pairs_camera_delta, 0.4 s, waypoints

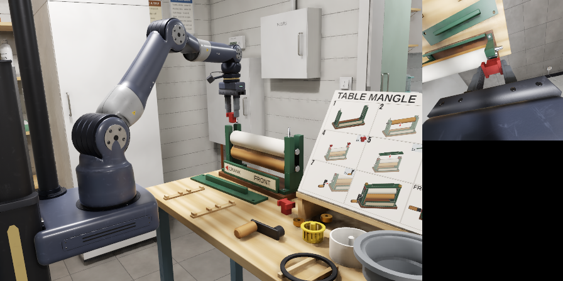R 83 -105 1347, 4 98 21, -55 -15 82, 39. Base. Camera 430, -5 -98 -21

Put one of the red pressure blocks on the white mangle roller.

position x=+1 y=+21 z=+4 grip=-10 | base forward=+0 left=+0 turn_left=+0.0
